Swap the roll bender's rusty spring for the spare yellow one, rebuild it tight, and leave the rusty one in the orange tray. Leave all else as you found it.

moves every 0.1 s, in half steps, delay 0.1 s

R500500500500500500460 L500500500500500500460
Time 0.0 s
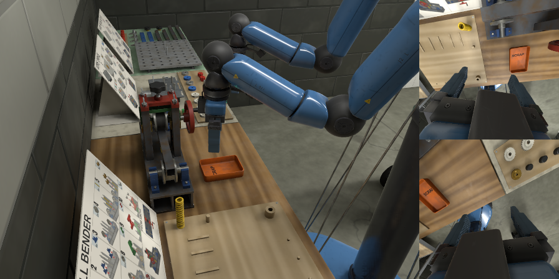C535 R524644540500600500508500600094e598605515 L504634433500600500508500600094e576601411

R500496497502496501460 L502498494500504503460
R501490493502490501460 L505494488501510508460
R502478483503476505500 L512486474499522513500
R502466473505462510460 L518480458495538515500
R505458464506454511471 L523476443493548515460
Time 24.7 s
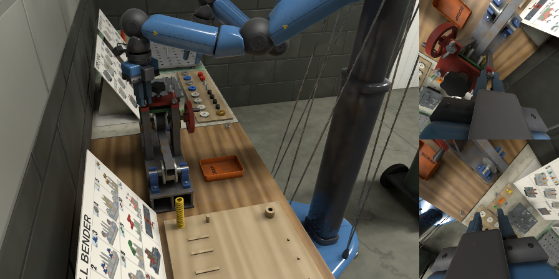C535 R482621545475597494410479539038e563607561 L451624467500600500435500424015e530572463

L499478502500470500500
L499470502
L500470500
L501480498
L501492498
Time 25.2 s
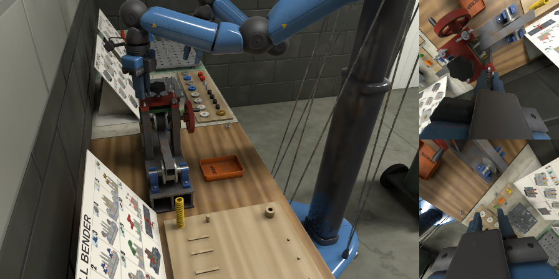C535 R482621545475597494410480539038e563607561 L450618468500600500454500411015e530572463

hold
hold
L508498494500508500500
R501498498 L517498486500520500500
R503496484 L531498471500536500500
R505494467499500502500 L546498456500552500500
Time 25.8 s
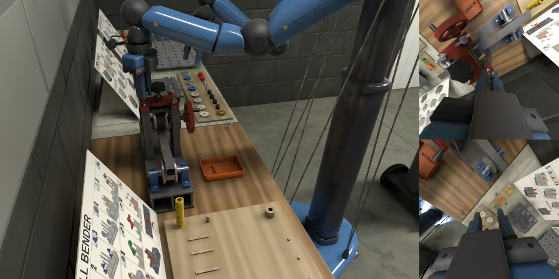C535 R482621545475597494410480539038e563607561 L452618466500600500447500415015e531573462

R507490440497498503500 L563502446500570503500
R512486413496498505500 L578510443498584506500
R514484396495500503500 L591528457496590507500
R513482390493500502500 L599548477495592506500
R513482390490498499500 L604560493494590500500
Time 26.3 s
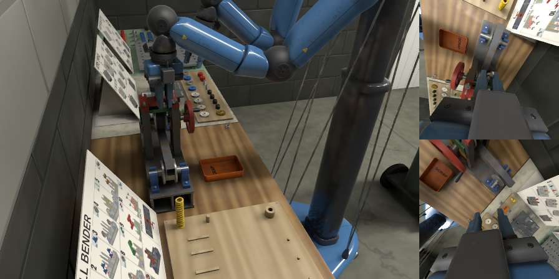C535 R484618526473596491410478539038e561607557 L470620453495600500405496468015e548590456

R513484390490498496500 L605564498495590496500
R505484388491498495500 L605566498497590492500
R494486388494498492500 L605566498498590490500
R477490390498498487500 L603566497498590493500
R464492392502500486500 L603566497500590497500
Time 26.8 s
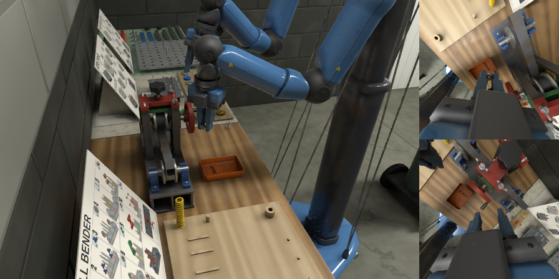C535 R486614495476596484409484539038e552603544 L500638452498600501415498553015e576605457

R455494403509500484500 L600568497500588500500
R451496416514500481500 L599572499500588500500
R460498442512500484500 L589582498498588499500
R476498466509500489500 L581592499497588500500
R488498487505500494500 L571598501499584502500
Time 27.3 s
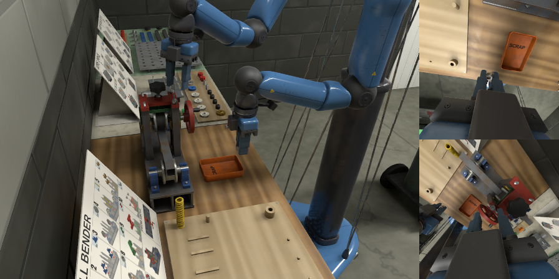C535 R475613470492599493408495538038e533587524 L527659450500600501484499599015e606608459

L565598501500580500500
L555590500500572500500
L545576500499562502500
L533552499500544500500
L520530499500524500500
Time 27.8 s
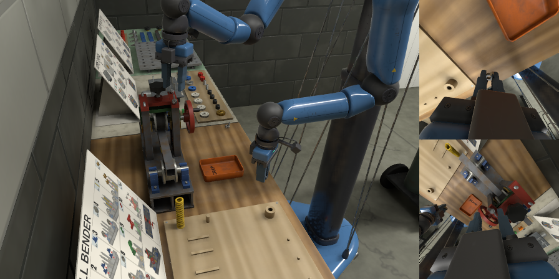C535 R473612469495600496408497538038e531584521 L544684450500600500554500584015e621607461

L508512499500512500500
hold
hold
hold
hold
L500500500
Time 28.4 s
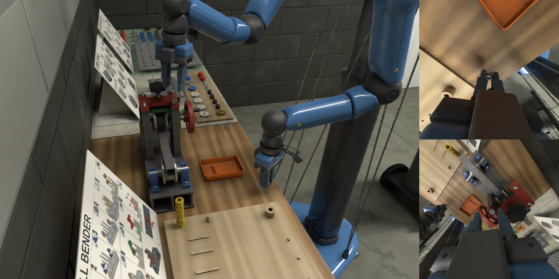C535 R473612469495600496408497538038e531584521 L546688450500600500564500577015e622606462

R501506498 L500506500
R501520498501500498500 L502518501
R501532498503500497500 L502524501
R500540500 L500526500
R500542500 L500520500
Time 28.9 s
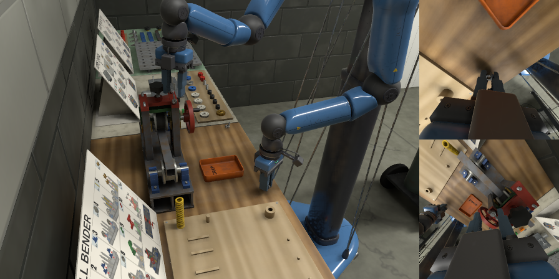C535 R473618468496600497408497538038e531584522 L546692450501600500563499577015e621607462

R500536500 L500508500
R508522488 L500502500500500503513
R523508467
R538500477 L500502500500500500500
R551500518
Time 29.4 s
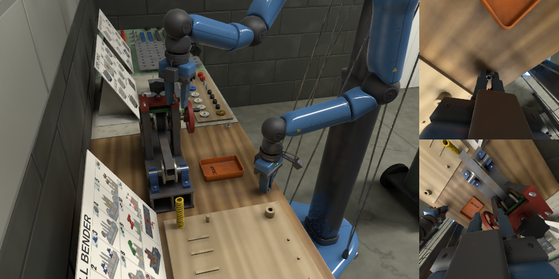C535 R477624464496600497408497538039e533585521 L546694450500600500563500577015e621607462

R546500553
R521500574
R487500563 L502490501
R455500527 L500476503
R443500483 L496450499
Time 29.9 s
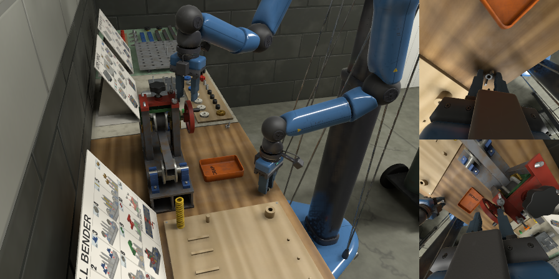C535 R481624477496600496407497538037e540593529 L547693450500600500563500577028e621607462

R452500442 L492422493
R481500428 L482404487500500503500
R520498440 L465396480499500507500
R548498478 L454396473498500509510
R560498526 L445398468496500510500
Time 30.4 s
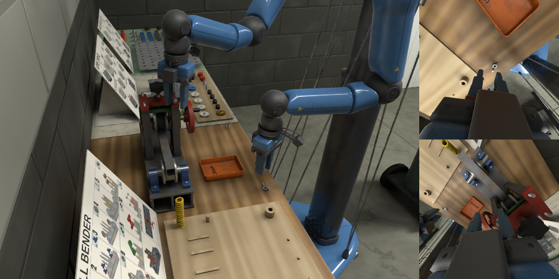C535 R476625464496600497408497538038e533585521 L540669447496600500564503577028e623606462

R545498561 L441400467496500510500
R514500576 L438400468498500511500
R477500557 L437400469497500513500
R449502516 L435402465495500512500
R443502474 L436406463496498510500
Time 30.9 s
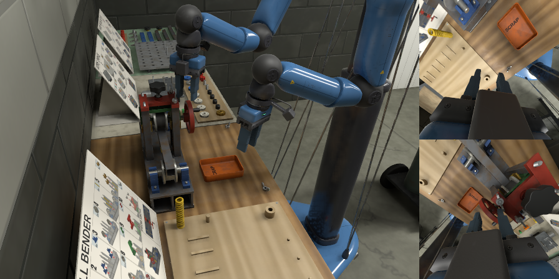C535 R481624477496600496407497538037e540593530 L524641438484599497563513577038e608608460

R459500438 L439412466498500509500
R489498427 L453428472498500509500
R524498444 L470452479498500509500
R551498486 L487472491499500507500
R561498534 L498488499499500504500
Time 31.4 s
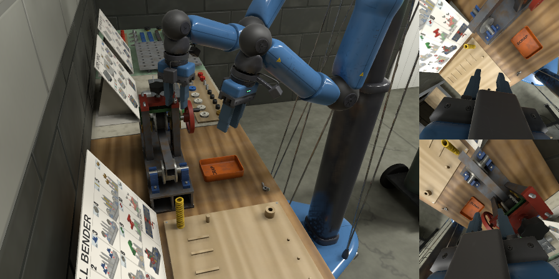C535 R477625464496600497408498538038e533585521 L511622431476597495561519577038e590608455

R543498564 L503496503
R510500574
R472500550
R445502508
R444502467
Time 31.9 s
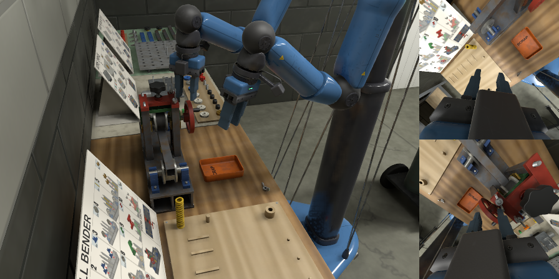C535 R480624477496600496407497538037e539593530 L512621431475597494561521577038e590607455

R461500435
R495498429
R533498449
R555498492
R558498540
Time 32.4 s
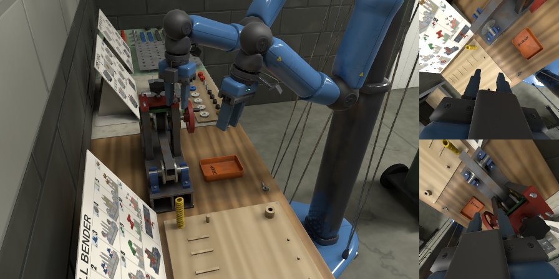C535 R477625464496600497408497538038e534586521 L511621430475597494561520577038e590607455

R537498567
R502500574
R468500546
R445502500
R448502460
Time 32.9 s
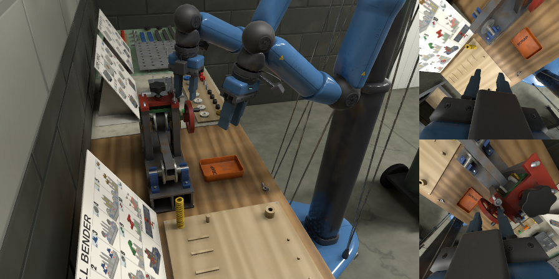C535 R480624477496600496407497538037e539593530 L512621431475597494561521577038e590607455

R471500435
R493498438
R503498469
R503498500500498500488
R499500523501500498500
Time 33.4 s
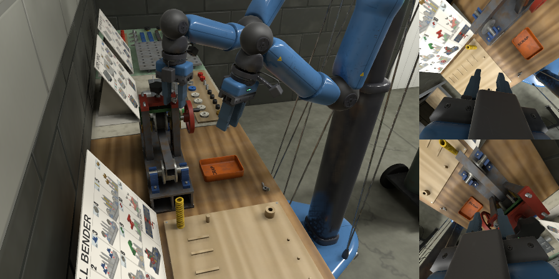C535 R474625466496600497408497538038e532585521 L511621430475597494561520577038e590607455

R497500534504500495500
R497500534504500495500
R500502527504500495500
hold
R502498501501500498474 L503498500
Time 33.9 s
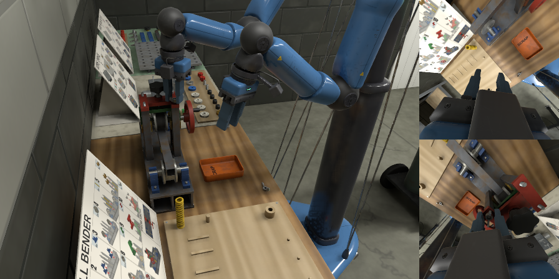C535 R473625473499600500407499538026e532586524 L511621431475597494561520577038e590607455

hold
hold
hold
R500498500500478500500
R500498500500440500500
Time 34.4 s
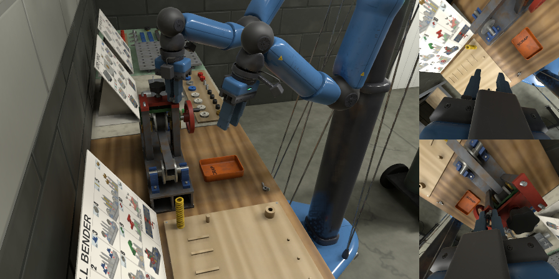C535 R473625473500600500406500535015e531586524 L511621431475597494561520577038e590607455

R500496500500414500500
R500496500500406500500
R500496500500406500500
R500494500500404500500
R500494500500404500500
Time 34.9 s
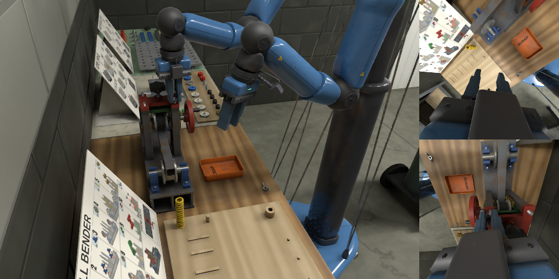C535 R473625473500600500411500455015e532586524 L511621431475597494561520577038e590607455

R500494500500406500500
R502490501500428500500
R503482500500466500500
R501474498
R500472500499500502500
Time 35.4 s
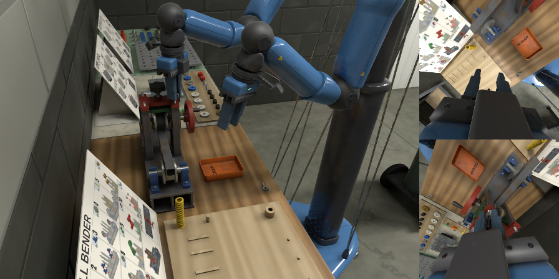C535 R473621473500600500453500412015e531585524 L511621431475597494561520577038e590607455

R502478501
R502490501
hold
hold
R506500508496506505500
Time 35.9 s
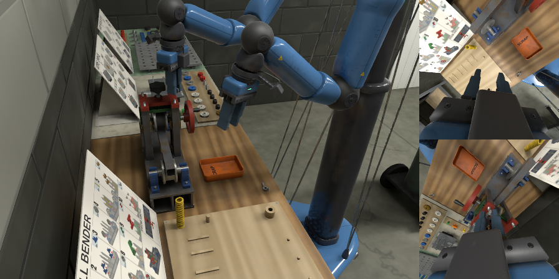C535 R473618473499600499453499412015e531585523 L511621431475597494561520577038e590607455

R514498517492516509500 L499500502
R526498534488532511500 L495496515
R539498550484548512500 L489492531
R553502567481562510500 L479488558500500503500
R562508578480572504500 L469486582500500506500
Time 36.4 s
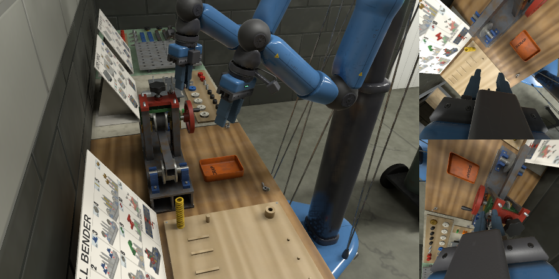C535 R480617482487599490429484431015e540594532 L509620435475597494561521577038e589607455

R564528579487570497500 L461484596503500505500
R562552575495564488500 L459482602507502504500
R560570568503558481500 L456482605510502504500
R557578563508552478500 L455484604510502504500
R555578561511548478500 L449484599510502501500
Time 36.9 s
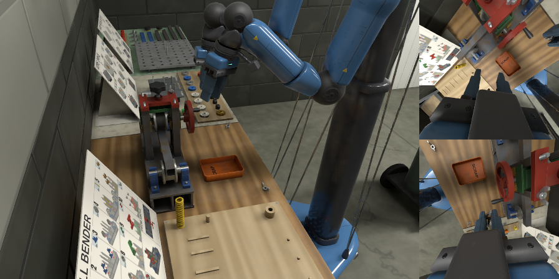C535 R498630502489599492402488486015e559606550 L498615463470596499560520577038e582606459

R555578561511548481500 L442486595511502496500
R554582560508546488500 L428490586508502491500
R551584557501540496500 L416492575505500485500
R546588553498532499500 L412494564500500479500
R542594547500524500500 L416498551497500476500
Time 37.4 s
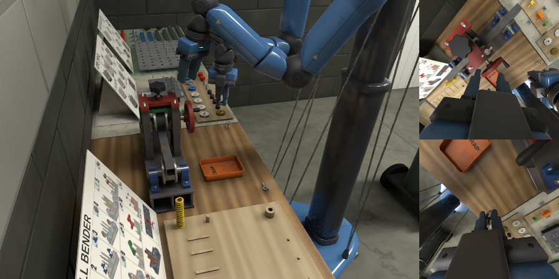C535 R512653519500600500404500528015e575608562 L479613487479598504562510578038e561598468

R537600540500514500500 L437498533497500479500
R534602534500508500500 L462498517497500485500
R530596529 L482498506
R526586525
R518562519
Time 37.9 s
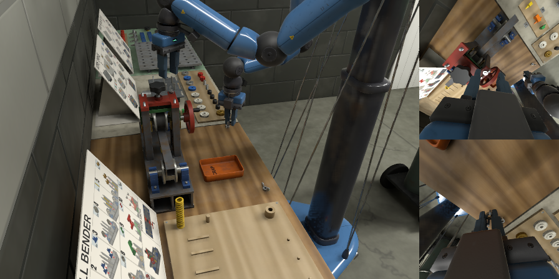C535 R522681529501600500408501538015e588607570 L467613494494600502563503578038e543584474

R511538512 L501498498500500500500
R503518505
hold
R500498500
hold
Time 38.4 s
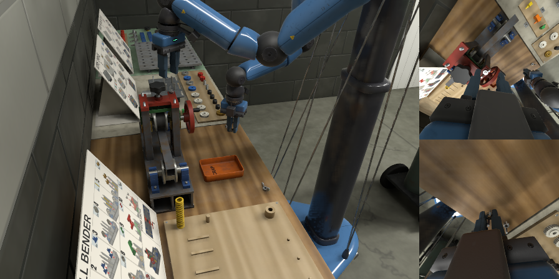C535 R524688531500600500407500538015e589607571 L467612494494600502563503578038e543584474

hold
hold
hold
R500498497
hold
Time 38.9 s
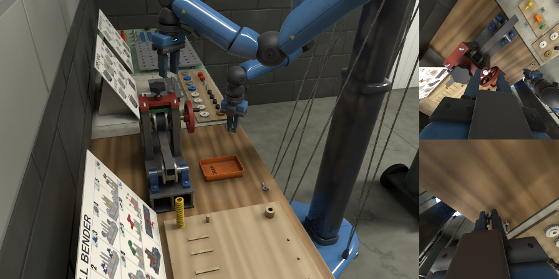C535 R524688531500600500407500538015e589607571 L467612494493600502563503578038e543584474

R500500500
hold
hold
R500510500 L514502502502500504500
R500522500 L530506502502500510500
R503526500 L550514504504500511500
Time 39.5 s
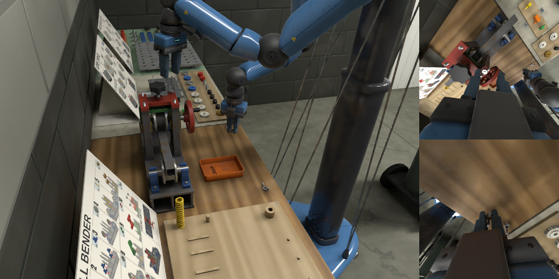C535 R524690531500600500407500538015e589607571 L469613494491600502563504578038e544585474

R503524500 L558522503503500508500
R500514500 L541534501500500497500
R500504500500500500513 L516542500496500486500
L502542501496500486500
L492532506497500492500
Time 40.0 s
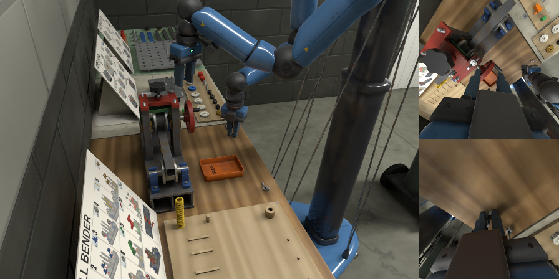C535 R524694531500600500407500538015e588608570 L479621494492600502563503578038e554593473

L472516526
L452502540
L446498519
R500496500 L448498487
R500484500 L477500453
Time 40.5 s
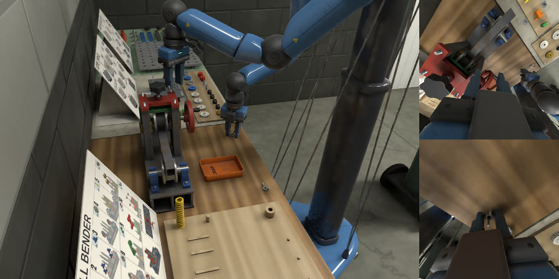C535 R524694531500600500407500538028e587608570 L470625500495600501563502578037e547587476

R498468499 L513500437
R497440497502498501500 L550500445
R493414499 L570500468
R478400504500492503500 L559500509
R458398509500486506534 L530500545
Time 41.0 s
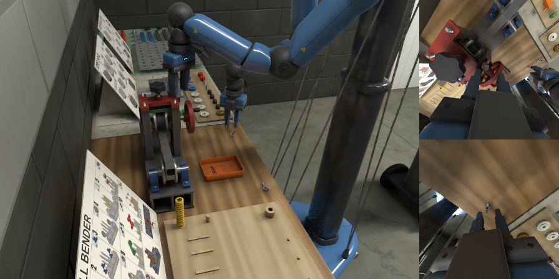C535 R522678531499600500407499536028e590607572 L476625488494600501563503578038e552592471

R440404511499484507500 L487500563
R427410514501482508500 L449500562
R424412514501480508500 L433500532
R426410512501480508500 L440500493
R428408509501480508500 L476498455
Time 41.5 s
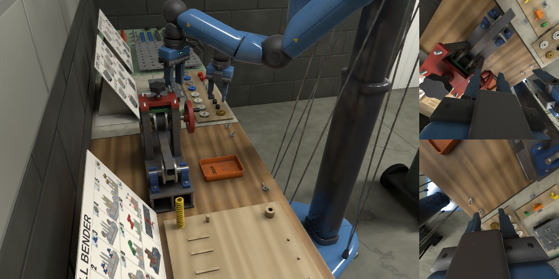C535 R505652534491600498402492520049e583608566 L469625500495600501563503578037e547587476

R431408506501480508500 L514496435
R431408506501480511500 L550498443
R434408509499482513500 L569500467500500500500
R438412510498482517500 L559500509
R441424510499484520500 L532500546
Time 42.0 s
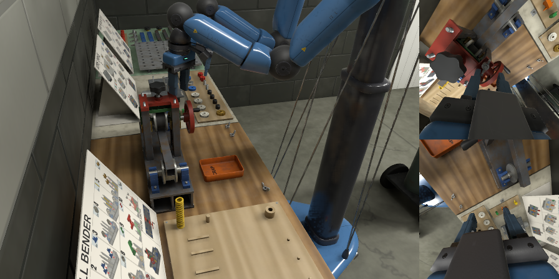C535 R485626537481598495402481501062e565608560 L476624488494600502563502578038e552592471

R457446510498488517500 L489500562
R472468508498492511500 L453500560
R485484505 L437498533
L440498496
R500500497 L470500458
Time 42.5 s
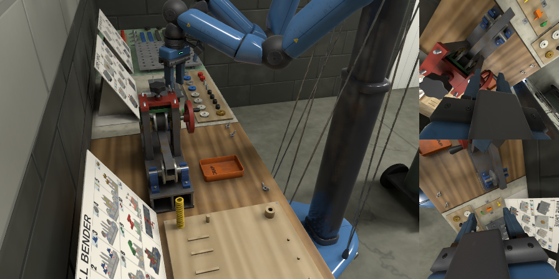C535 R477616539471595492405471493062e557606558 L469625500495600501563502577037e547587476

L508498436
L548500441
L568500464
L560500504
L536500541
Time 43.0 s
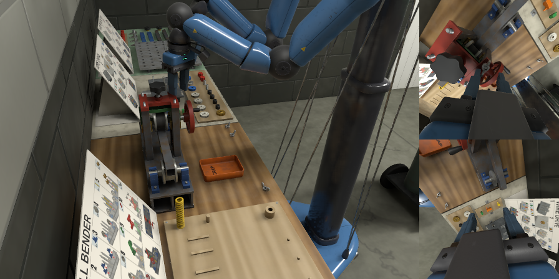C535 R476616538471595492405471493062e556606558 L476624488494600502563502578038e552592471

L494500561
L456500563
L437500536
L438500499
L469498460
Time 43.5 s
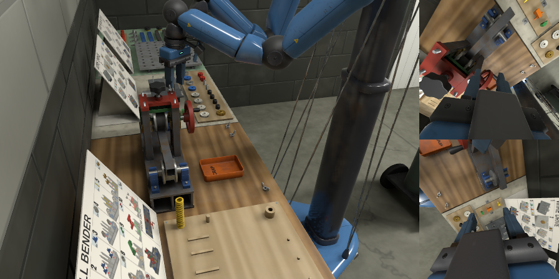C535 R477616539471595492405471494062e557606558 L469625500495600501563502577037e547587476

L504498437
R503498497502500501500 L543498445
L563498464
R504498498 L547500482
L515500497500500500488
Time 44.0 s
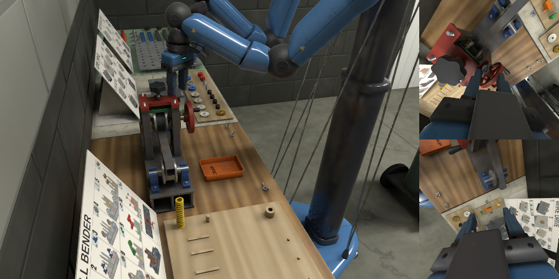C535 R476616538471595493405470493062e557606558 L475625488494600502563502577038e551591471

L488500505498500496500
L472502508498500493500
L468502507498500493500
L470500504500500494500
L485498503
